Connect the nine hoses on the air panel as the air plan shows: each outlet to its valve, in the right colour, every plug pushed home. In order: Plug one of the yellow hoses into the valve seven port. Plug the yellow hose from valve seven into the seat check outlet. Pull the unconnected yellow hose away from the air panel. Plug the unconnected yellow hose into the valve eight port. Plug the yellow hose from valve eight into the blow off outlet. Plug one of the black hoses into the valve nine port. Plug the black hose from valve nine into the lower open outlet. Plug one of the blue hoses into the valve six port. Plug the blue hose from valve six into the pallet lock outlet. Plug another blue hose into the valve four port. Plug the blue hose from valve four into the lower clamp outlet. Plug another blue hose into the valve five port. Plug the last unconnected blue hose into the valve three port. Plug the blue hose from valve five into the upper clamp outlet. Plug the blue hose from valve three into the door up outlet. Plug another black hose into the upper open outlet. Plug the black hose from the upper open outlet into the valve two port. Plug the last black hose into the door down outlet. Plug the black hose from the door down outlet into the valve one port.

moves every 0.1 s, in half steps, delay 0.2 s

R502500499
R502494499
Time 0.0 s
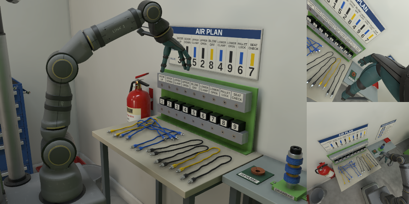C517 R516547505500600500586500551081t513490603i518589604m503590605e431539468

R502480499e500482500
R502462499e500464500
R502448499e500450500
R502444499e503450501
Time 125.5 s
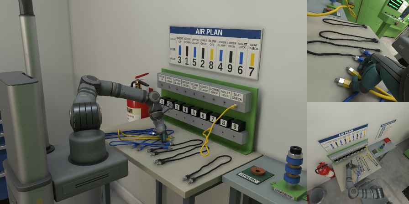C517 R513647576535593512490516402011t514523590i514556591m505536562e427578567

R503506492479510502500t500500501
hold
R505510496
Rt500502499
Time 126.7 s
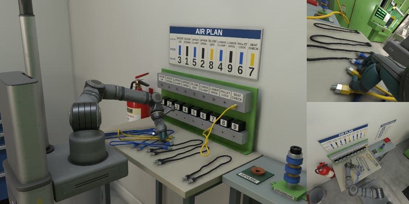C517 R513647574534594495482501402007t515525590i515553591m505536562e432583569

Rt501505497i502492496m500500499
Rt502516491i503485489m500500497
Rt503524485i504481484
Rt502519489i502485490m500500497
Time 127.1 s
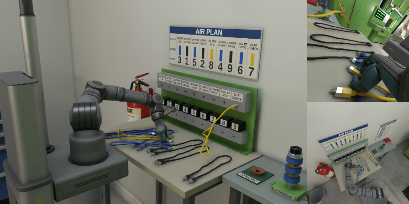C517 R513648574534594493482500402004t515526590i516548590m505536562e433584569

Rt502516492i502486493m500500497
Rt501511495i501490495
Rt501509496i501491496m500500497
hold
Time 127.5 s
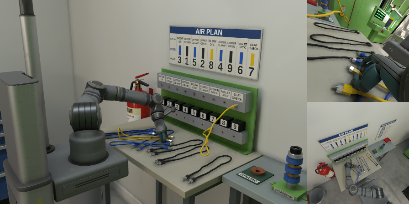C517 R513648574534594493482500402001t515529589i516548591m505536558e433584569

hold
Rt502510495i501490495m500500498
Rt502512494i501489494
hold
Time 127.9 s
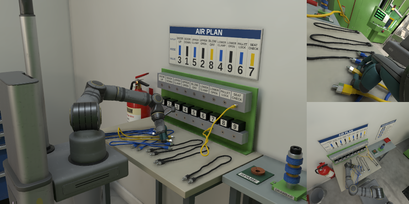C517 R513648574534594493482500402002t514528590i517548591m505536555e433584569

Ri502489495m500501499
hold
hold
hold
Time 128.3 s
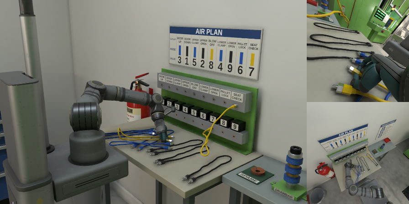C517 R513647574534594493482500402002t515528590i515548591m505537553e433584569

R502496499
R502490499
R502482499
R502476499
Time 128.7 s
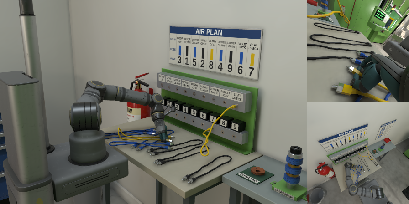C517 R513647574534594493482500402002t515528590i515548591m505537553e433584569

R502470499
R500462496
R498450486
R496440476503500501500
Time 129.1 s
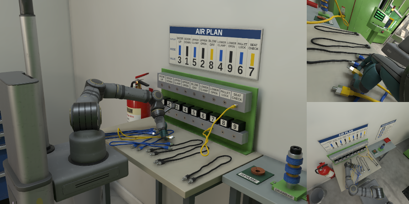C517 R513643574534594493482500402002t515528590i515548591m505537553e432582569

R502420464511498500500
R514404462518492497500e472438479
R534404468526484495500
R552416480526474495500
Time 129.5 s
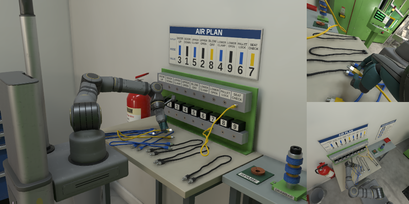C517 R513631570534594498482504402002t515528590i515548591m505537553e429576567

R572436490514460496500e516470491
R582456498494448496500e524502505
R587476500475444493500t503515492i503487492e527538519
R587492500463446489500t503518490i503485490e531552522
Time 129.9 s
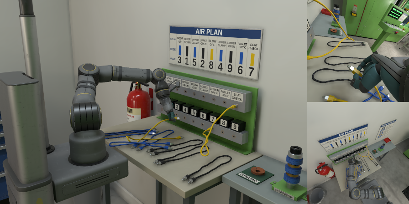C517 R523616567535592516501516401002t515528590i515548591m505537553e428565563

R586506494457450485500t503520489i504483489e527570523
R589516489457454481500t503522487i504481487e524576520
R591526479463458479500t504523484i505479484
R592536470470462480500t504524484i505478483
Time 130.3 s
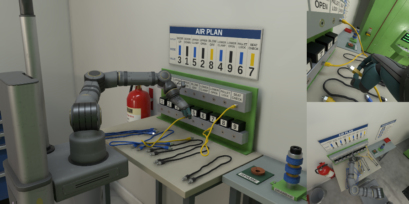C517 R539615566536593507534493406001t515529590i515548591m505537553e434573567

R587542459479468485500
R579542456487476490500
R565538458495486493500
R551534466
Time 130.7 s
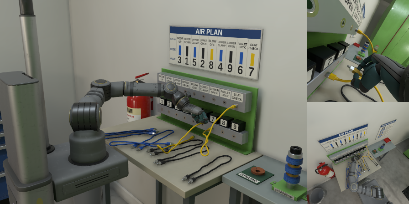C517 R555621561545589500552473419001t515529590i516548591m505537553e440583569

R542538476
R536544483t504522485i505479485
R529540492t503519488i504482488m500501499
R519530499t503516490i503484490
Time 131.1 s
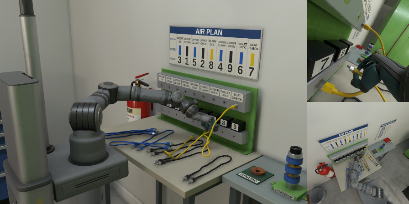C517 R564627555547588500555471422001t515529590i516548591m505537553e447585568

R510516502t503516491
Rt502512494i502488494
Rt502511494i502489494
R500500500
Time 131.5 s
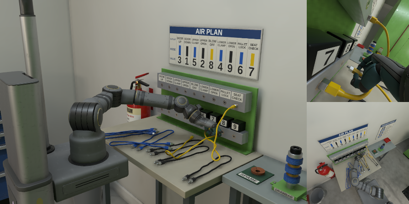C517 R567632555547588500555471422002t515529590i516548591m505538552e452589568

hold
hold
hold
hold
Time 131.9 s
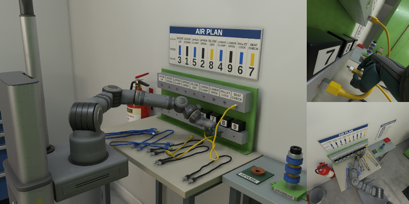C517 R567632555547588500555471422002t515528590i515548592m505538552e452589568

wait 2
R505500502503494497500
R510500504506488493500
R511500506507484491500
R511500506507484491500
R509498507503488492500
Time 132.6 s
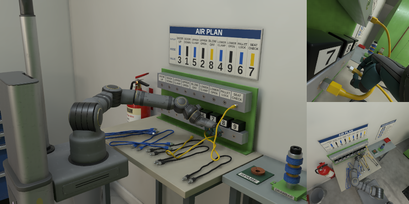C517 R568632555549587503557471423002t515528590i515548592m505538552e451588568

R509498505
R509500505
R508500503
R508498503
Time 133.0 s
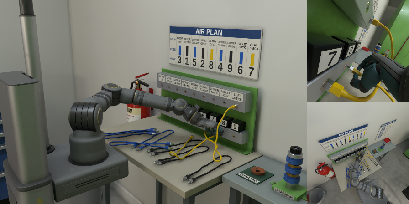C517 R570632557553585509561470427002t515528590i515548592m505538552e451587568

R505496502t502513493i503487492
Rt502516491i503485490
Rt503518489i504483488
Rt503520487i504481486
